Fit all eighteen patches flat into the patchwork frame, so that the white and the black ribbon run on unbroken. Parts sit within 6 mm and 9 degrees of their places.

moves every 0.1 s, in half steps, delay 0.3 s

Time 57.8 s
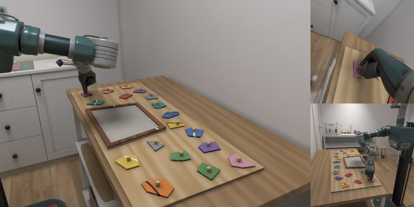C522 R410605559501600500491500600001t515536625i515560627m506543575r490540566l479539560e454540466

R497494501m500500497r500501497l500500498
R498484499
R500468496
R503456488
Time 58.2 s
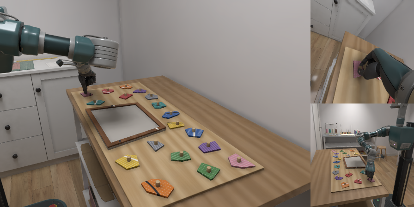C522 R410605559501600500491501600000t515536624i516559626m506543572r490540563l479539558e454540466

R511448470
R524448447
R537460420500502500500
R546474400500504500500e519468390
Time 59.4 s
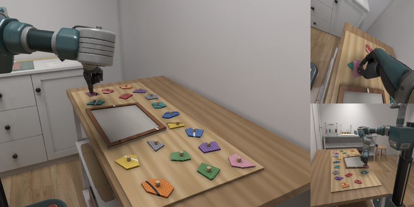C522 R430591516501600500495500600000t515536625i516559626m506543570r490541562l478539557e455525412

R554498382498504499500
R554498382
R555500380498504499500
R557500381
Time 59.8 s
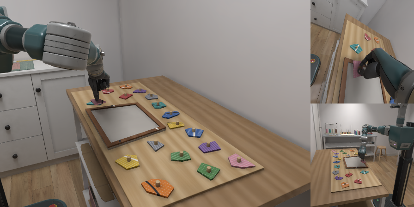C522 R441591492500600500497500600000t515536625i516559626m506543570r490541562l478539557e441522387

R552500385500502500500
R550502391500502500500
R542510403
R537516418498502499500
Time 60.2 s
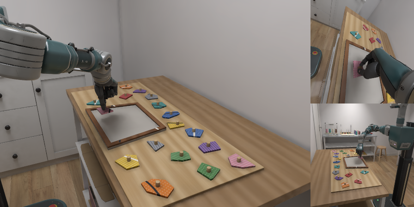C522 R453591468501600500500500600000t515536625i516559626m506543570r490541562l478539557e423521370

R527524440
R517530457
R508528477
R501520492
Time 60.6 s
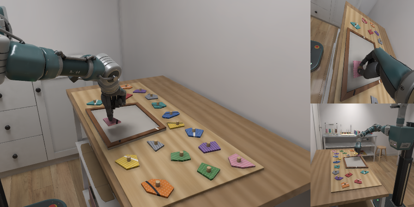C522 R461593449501600500502500600000t515536625i516559626m506543570r490541562l478539557e414521365

R497510501
hold
hold
hold
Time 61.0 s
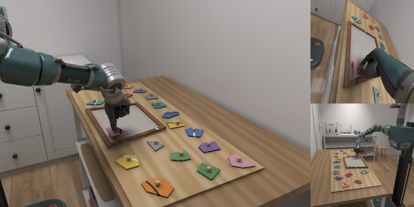C522 R463598445500600500502500600000t515536625i516559626m506543570r490541562l478539557e414521365

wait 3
R498498504
hold
hold
R497498501
hold
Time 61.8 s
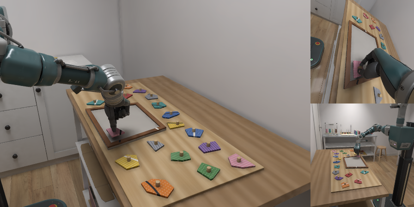C522 R463598445501600500501500600000t515536625i516559626m506543570r490541562l478539557e414521365

hold
R498500499500502500500
R499502497
R497504497500504500500
R497504497502504501500
R497506497503504499500
R498506495501504498500
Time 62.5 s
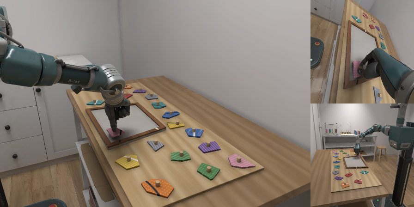C522 R463598445501600500502500600000t515536625i516559626m506543570r490541562l478539557e414521365

R497508497
R498506499500502500500
R497506501
R497506501
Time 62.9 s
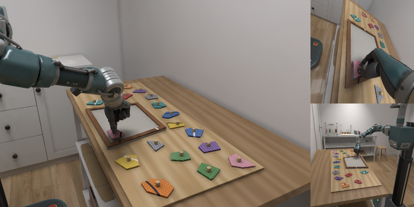C522 R463600443501600501505499600000t515536625i516559626m506543570r490541562l478539557e413521365

R496506498
R496504494
R496504494
R495502496
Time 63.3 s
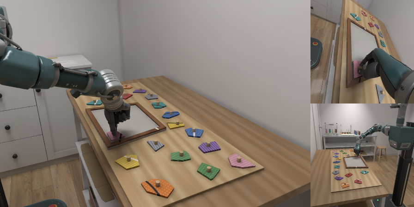C522 R463601443501600501506499600000t515536625i516559626m506543570r490541562l478539557e413521365

hold
hold
hold
hold
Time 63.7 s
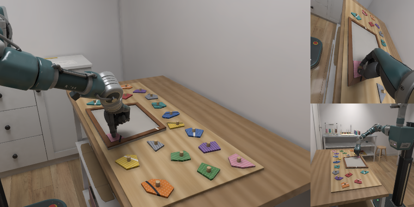C522 R463602442501600501506499600000t515536625i516559626m506543570r490541562l478539557e413521365

R497500501t501503499i500497499
R497502501t499500500i500499500
Rt500499500i500501500
Rt500498500i500502500
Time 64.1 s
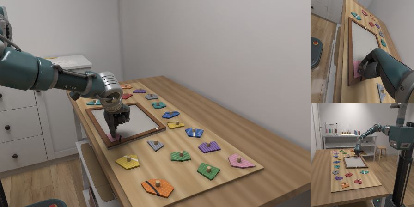C522 R463602442501600501506499600000t515536625i516559626m506543570r490541562l478539557e413521365

R497496501t500498500i500502500
R497494501t500497500i500503500
R497488501t500492500i499507500m500500502r500500502l500500501
R499482502t500488499i499511499l500500502
R499468506m500500502r500500502
